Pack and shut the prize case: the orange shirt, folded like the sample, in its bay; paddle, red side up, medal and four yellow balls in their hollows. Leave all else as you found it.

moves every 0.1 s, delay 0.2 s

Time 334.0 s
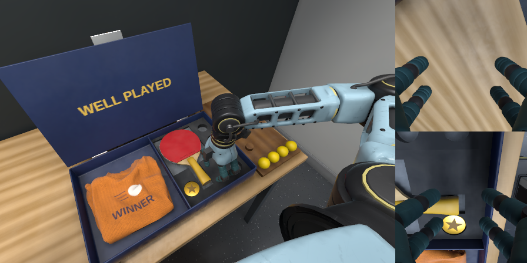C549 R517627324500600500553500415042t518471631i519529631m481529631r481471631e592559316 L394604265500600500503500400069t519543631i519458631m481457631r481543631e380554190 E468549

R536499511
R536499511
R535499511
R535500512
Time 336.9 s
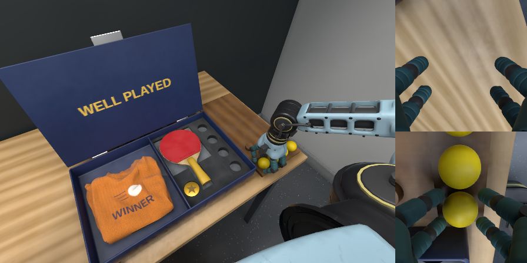C549 R558643338500600500553500415032t518476631i519524631m481524631r481476631e609552295 L394604266500600500503500400069t519543631i519458631m481457631r481543631e380554190 E468549

Rt500505500i500495500m500495500r500505500
Rt500503500i500495500m500495500r500505500
Ri500498500m500499500r500501500
Rt500504498i500494498m500494498r500506498
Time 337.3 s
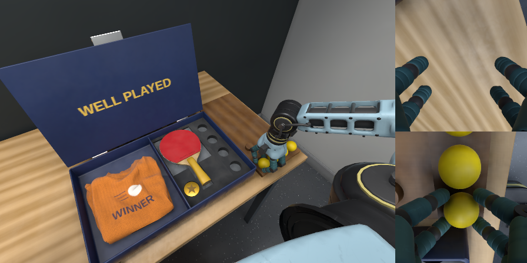C549 R558643338500600500553500415022t518481632i519520631m481520631r481481631e609552295 L394604266500600500503500400069t519543631i519458631m481457631r481543631e380554190 E468549

Rt500508497i500489496m500489496r500510496
Rt500509497i500487495m500487495r500513495
Rr500511496
hold
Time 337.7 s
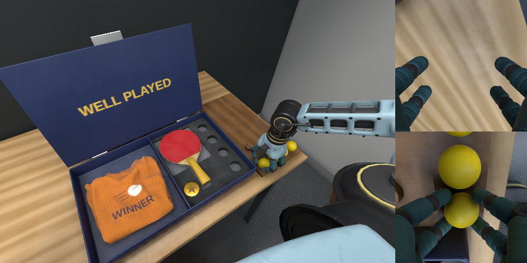C549 R558643338500600500553500415018t519483631i519517631m481518631r481483630e609552295 L394604266500600500503500400069t519543631i519458631m481457631r481543631e380554190 E468549

hold
R500497499
R500494499
R500491499
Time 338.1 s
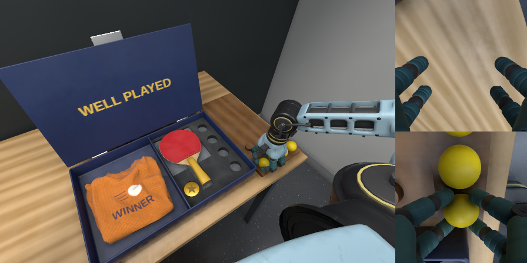C549 R558643338500600500553500415013t519485630i519515630m481515630r481485630e609552295 L394604266500600500503500400069t519543631i519458631m481457631r481543631e380554190 E468549

R500488499
R501487499
R501486499i500493497m500494498
R500486499
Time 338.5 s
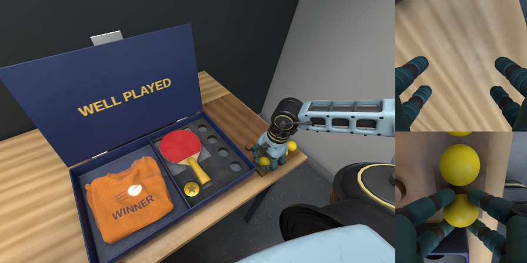C549 R557640338500600500553500415011t519486630i519514630m481514629r481485630e610551293 L394604266500600500503500400069t519543631i519458631m481457631r481543631e380554190 E468549

R500486500
R500488500
R500490499
R500494499
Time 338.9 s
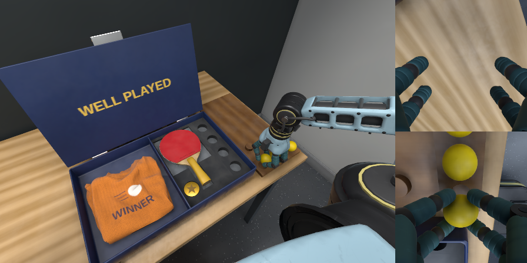C549 R558636338500600500553500415010t519487630i519514629m481513629r481485630e611550292 L394604266500600500503500400069t519543631i519458631m481457631r481543631e380554190 E468549

hold
hold
Rt500502499i500493497r500509496
R500499499
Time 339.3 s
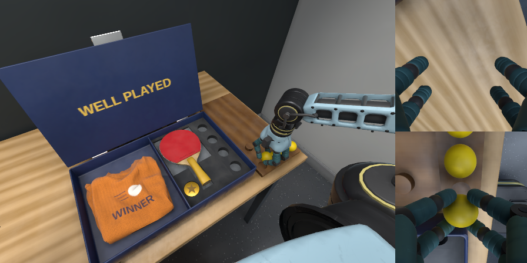C549 R558634338500600500553500415009t519488629i519514629m481513629r481485630e611550291 L394604266500600500503500400069t519543631i519458631m481457631r481543631e380554190 E468549

hold
Rt499500500i500494498m500497499r500507497
Rt499498500i501496499m501499500r501505498
hold
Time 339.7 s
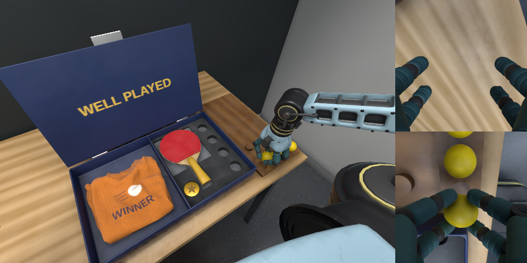C549 R557634338500600500553500415009t519488629i519514629m481512629r481486629e611550291 L394604266500600500503500400069t519543631i519458631m481457631r481543631e380554190 E468549

Rm501500500
hold
hold
Rt500501500
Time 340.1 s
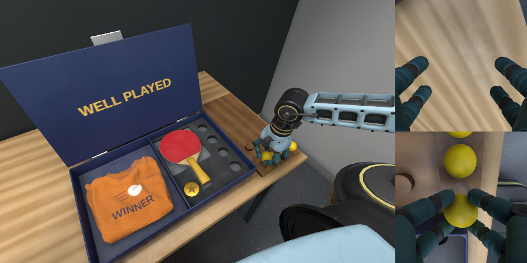C549 R557634338500600500553500415012t518486629i519514630m481513629r481485629e611550291 L394604266500600500503500400069t519543631i519458631m481457631r481543631e380554190 E468549

hold
Rm501498499
hold
R500498499t500501500i501497499m501499500r501503499
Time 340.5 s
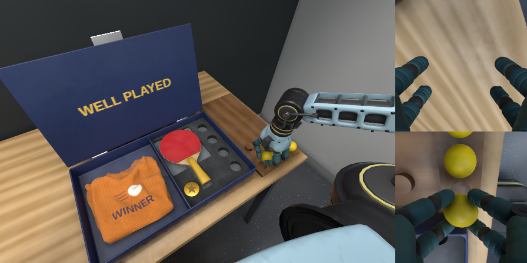C549 R557634338500600500553500415012t518486629i519514630m481514629r481486629e611550291 L394604266500600500503500400069t519543631i519458631m481457631r481543631e380554190 E468549

R499495500t500500501i501498499r501502499
R497490501m501500500
R494485502i501499499r501501500
R492484503m501500500
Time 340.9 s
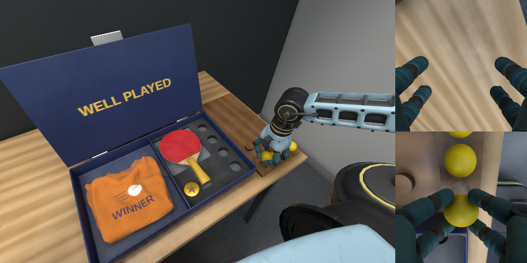C549 R557633338500600500553500415013t519485630i519515630m481514629r481485629e611550291 L394604266500600500503500400069t519543631i519458631m481457631r481543631e380554190 E468549

R489486505m501500500r501501500
R486490507i501498500m501500500r501501500
R483494510501500500500i501498500m501500500r501501500
R480497512m501499500
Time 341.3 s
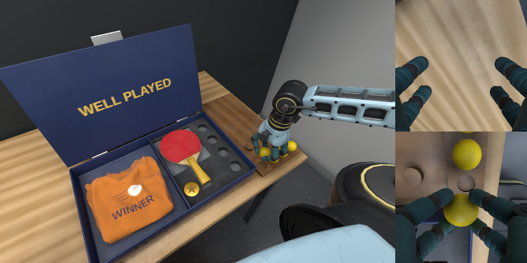C549 R554628340500600500553500415015t519485631i519516630m481516630r481485630e610551293 L394604266500600500503500400069t519543631i519458631m481457631r481543631e380554191 E468549

R477499515502500500500i501498499m501499500r501502499
R474499517502500500500
R472499518502500500500
R471499519502500500500
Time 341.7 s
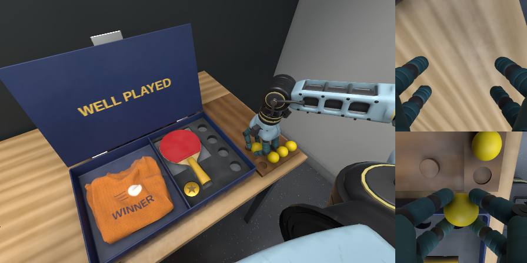C549 R547628345500600501553501415015t519485631i519516630m481516630r481485630e606553300 L394604266500600500503500400069t519543631i519458631m481457631r481543631e380554190 E468549

R470499521502500500500
R469500522503500500500t499501499i501497499m501498499r501502499
R469500522i501497499m501498499r501502499
R469499523i501497499m501498499r501502499
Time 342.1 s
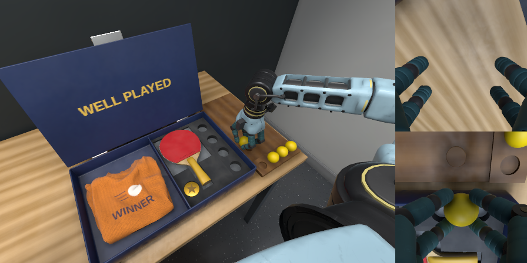C549 R537628352500600503553502415015t519485631i519516630m481516630r481485630e600556309 L394604265500600500503500400069t519543631i519458631m481457631r481543631e380554190 E468549

R468499524502500500500i501497500m501498500r501502500
R469499525503500500500
R469499524
R470499524503500500500
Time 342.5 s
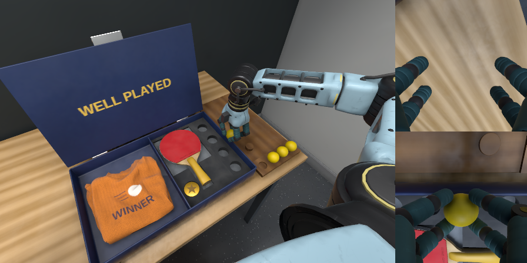C549 R527628360501600505553503415015t518484630i519516630m481516630r481485630e591559317 L394604265500600500503500400069t519543631i519458631m481457631r481543631e380554190 E468549

R470499524e468504520
R472499524503500500500e469502518
R473499524
R474500524
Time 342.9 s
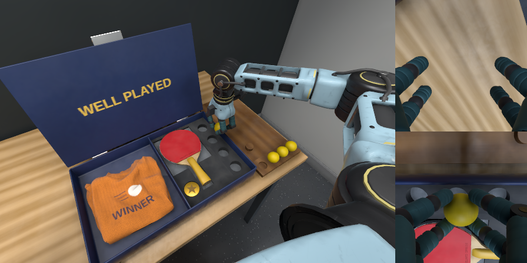C549 R518628368501600506553505415015t518484630i519515630m481516630r481485630e581561324 L394604265500600500503500400069t519543631i519458631m481457631r481543631e380554190 E468549

R475504525
R477509524
R480515521
R485520516
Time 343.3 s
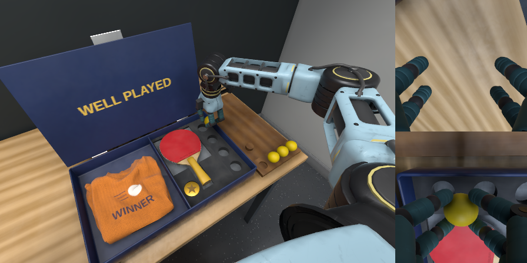C549 R510628375501600507553506415015t518484630i519515630m481516630r481485630e574562327 L394604265500600500503500400069t519543631i519458631m481457631r481543631e380554190 E468549

R491522510
R497522505
R500521502
R501519500
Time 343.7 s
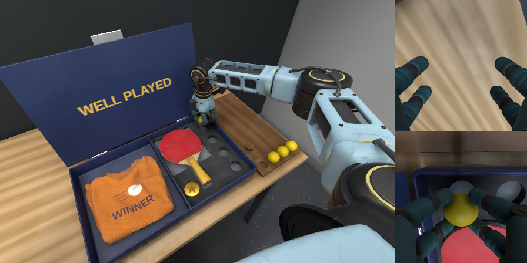C549 R505635381501600507553506415015t518484630i519515630m481516630r481484630e564565330 L394604265500600500503500400069t519543631i519458631m481457631r481543631e380554190 E468549

R501515500
R501511500
R501506499501500500500
hold
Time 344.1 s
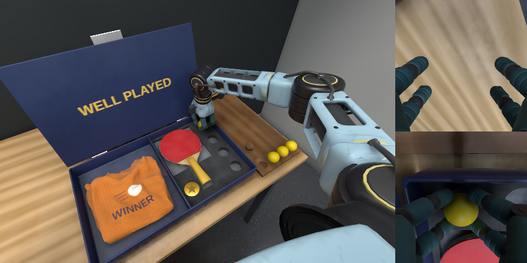C549 R505640381501600508553506415015t518484630i519515630m481516630r481484630e563567330 L394604265500600500503500400069t519543631i519458631m481457631r481543631e380554190 E468549

hold
hold
Ri501498499m501498499r501502499
Rt500501500i500499500m500499500r500501500
Rt500499500i500501500m500501500r500499500
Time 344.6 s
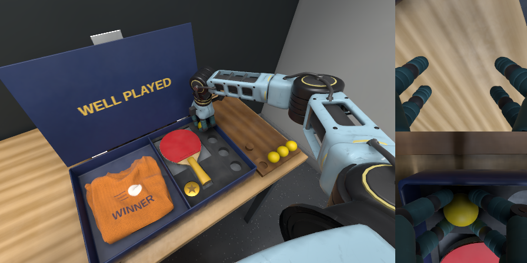C549 R505642381501600509553507415015t518484630i519515630m481516630r481485630e563568330 L394604265500600500503500400069t519543631i519458631m481457631r481543631e380554190 E468549

Rt500497500i500503500m500504500r500496500
Rt500494500i500505500m500506500r500495500
Rt500491500i500509500m500509500r500491500
hold
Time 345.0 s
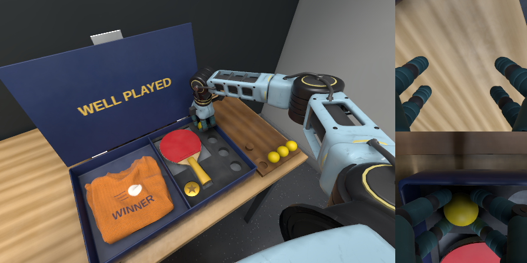C549 R505642381501600509553507415021t519481630i519518631m481519630r481481630e563567329 L394604265500600500503500400069t519543631i519458631m481457631r481543631e380554190 E468549

Rm500505501r500495501
Rt500499501m500503501
Rm500503501
hold
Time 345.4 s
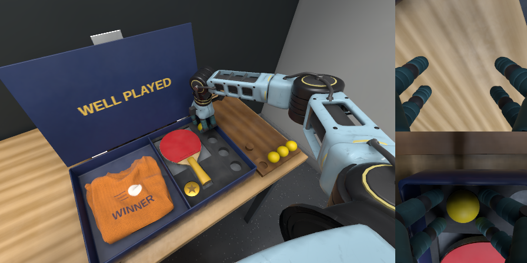C549 R505641381501600509553507415035t519474630i519526631m481525631r481474631e563567330 L394604265500600500503500400069t519543631i519458631m481457631r481543631e380554190 E468549

hold
Rm500503501
hold
hold
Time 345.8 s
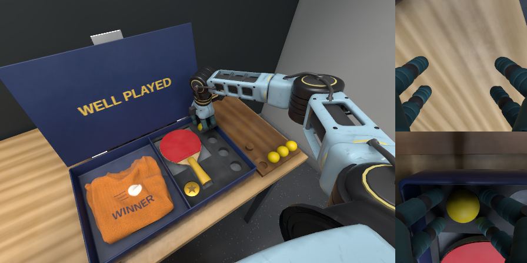C549 R505641381501600509552507415036t519474631i519526631m481525631r481474631e563567330 L394604265500600500503500400069t519543631i519458631m481457631r481543631e380554190 E468549

hold
hold
R501496499t500496500i500503500m500507500r500497500
R501492499m500508500
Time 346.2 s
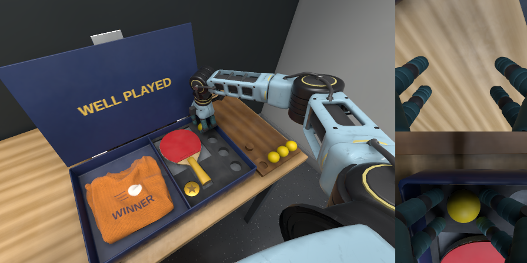C549 R505641381501600508552507415036t519474631i519526631m481526631r481474631e563567330 L394604265500600500503500400069t519543631i519458631m481457631r481543631e380554190 E468549

R501485500r500497500
R500480500m500501500
R501477499m500498500
R503477498m500497500
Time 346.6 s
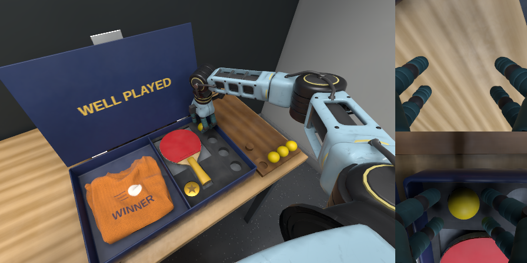C549 R505638381501600509553507415042t519470631i519529631m481533631r481471631e564566330 L394604265500600500503500400069t519543631i519458631m481457631r481543631e380554190 E468549

R511476493
R521477487
R530482482
R535487479499500500500
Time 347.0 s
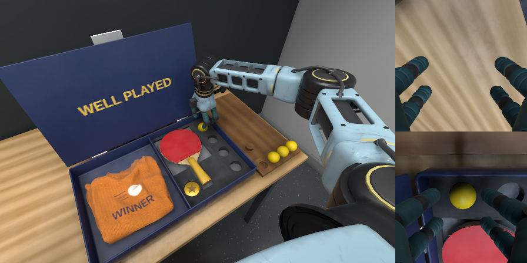C549 R508630379501600509553507415042t519470631i519529631m481530631r481471631e569563329 L394604265500600500503500400069t519543631i519458631m481457631r481543631e380554190 E468549

R536493478
R536497478498500500500
R536499478497500500500
R537500478
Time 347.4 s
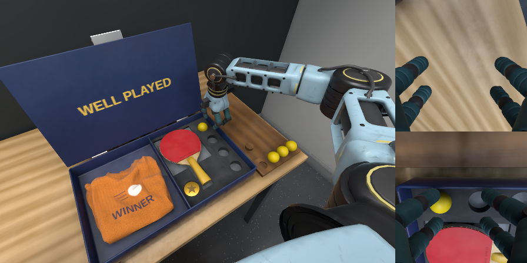C549 R519627373501600509553507415042t519470631i519529631m481530631r481471631e580561324 L394604265500600500503500400069t519543631i519458631m481457631r481543631e380554190 E468549

R537500478497500500500
R537500477497500500500
R538500477
R538500477497500500500
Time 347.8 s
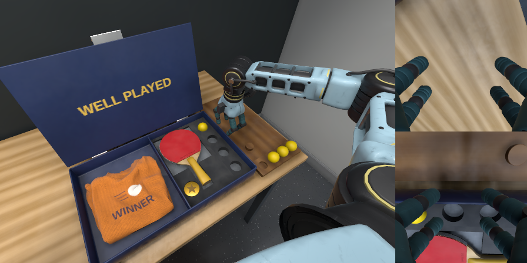C549 R530627366500600506552505415042t519470631i519529631m481530631r481471631e591559318 L394604265500600500503500400069t519543631i519458631m481457631r481543631e380554190 E468549

R538500477
R537500478497500500500
R537500478
R536501478497500500500
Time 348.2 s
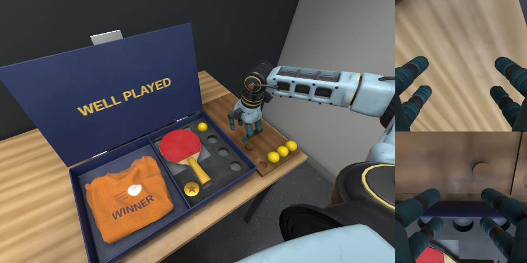C549 R541627360500600504553504415042t519470631i519529631m481530631r481471631e598557311 L394604265500600500503500400069t519543631i519458631m481457631r481543631e380554190 E468549

R535500478
R535501478497500500500
R535502479
R534504479e516493471
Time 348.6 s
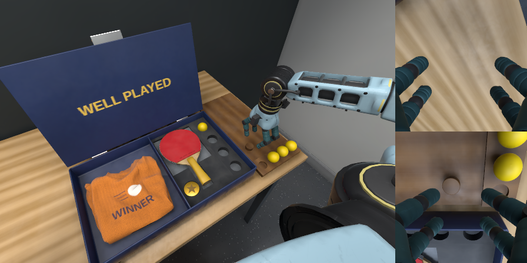C549 R554628352500600502553502415042t519470631i519529631m481530631r481471631e607552300 L394604265500600500503500400069t519543631i519458631m481457631r481543631e380554190 E468549

R533511480
R529518482499500500500
R521523487
R511524492
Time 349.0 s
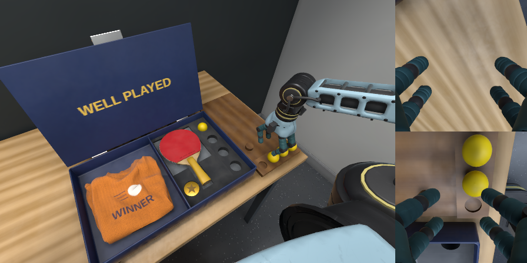C549 R564631346500600501553501415042t519470631i519529631m481530631r481471631e611550291 L394604266500600500503500400069t519543631i519458631m481457631r481543631e380554191 E468549

R504524497
R501523498
R501519499
R500515498
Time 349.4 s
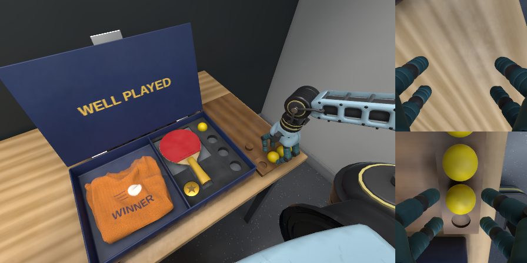C549 R567639344500600500553500415042t519470631i519529631m481530631r481471631e611550291 L394604266500600500503500400069t519543631i519458631m481457631r481543631e380554190 E468549

R500509499
hold
R500501499
R500500499
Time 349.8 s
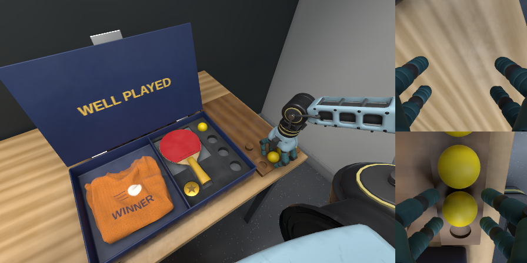C549 R567643344500600500553500415042t519470631i519529631m481530631r481471631e610551293 L394604266500600500503500400069t519543631i519458631m481457631r481543631e380554190 E468549

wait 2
Rt500506500i500496501m500495500r500505500
hold
Rt500506500i500495500m500495500r500505500
Rt500506500i500494500m500495500r500505500
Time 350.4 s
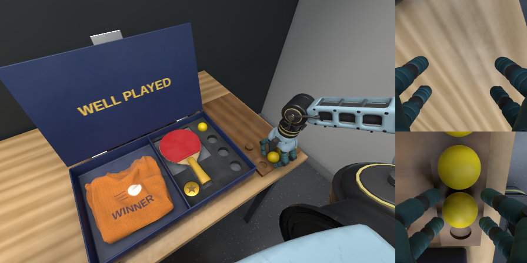C549 R567643344500600500553500415038t519473631i519527631m481528631r481473631e610551293 L394604266500600500503500400069t519543631i519458631m481457631r481543631e380554190 E468549

Rt500506500i500494500m500495500r500505500
Rt500506500i500495500m500495500r500505500
Rt500506500i500494500m500495500r500505500
Rt500501500i500494500m500498500r500505500
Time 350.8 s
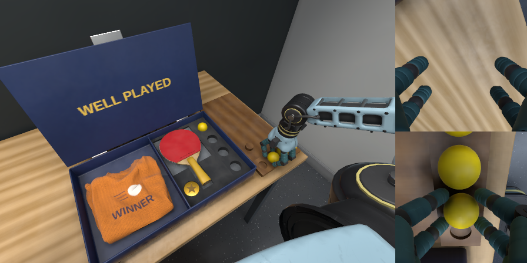C549 R567643344500600500553500415022t519481631i519520631m481521631r481479631e610551293 L394604266500600500503500400069t519543631i519458631m481457631r481543631e380554190 E468549

Rt500502499i500497499m500497499r500502499
Rt500506497i500493497m500492497r500507497
Ri500494497
Rt500505499m500493498r500507498
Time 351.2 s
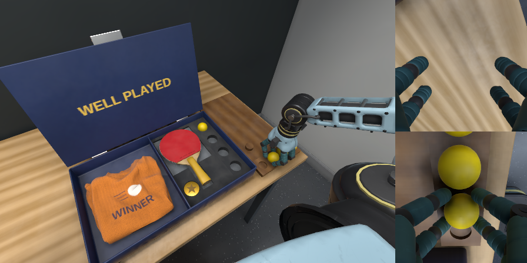C549 R567643344500600500553500415018t519483631i519518631m481520631r481481631e610551293 L394604266500600500503500400069t519543631i519458631m481457631r481543631e380554190 E468549

Rt500503499
hold
Rm500493498
hold
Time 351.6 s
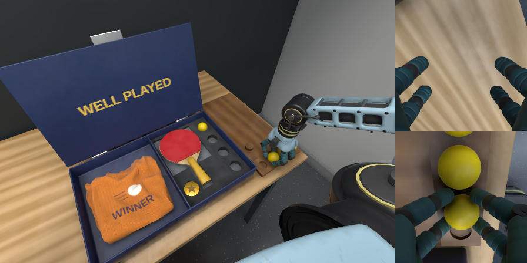C549 R567643344500600500553500415015t519485630i519517630m481519631r481482631e610551293 L394604266500600500503500400069t519543631i519458631m481457631r481543631e380554190 E468549

R500499499t500501500i500498500m500495499r500504499
R500496499
R500493499
R500488499
